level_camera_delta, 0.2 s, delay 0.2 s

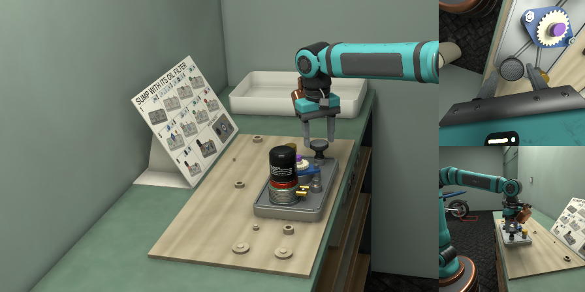R 208 673 1484, 1 100 -1, -96 0 -29, 60. Camera 788, -4 41 91, 100 10 0

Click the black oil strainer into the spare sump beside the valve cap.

R491409488501491501520
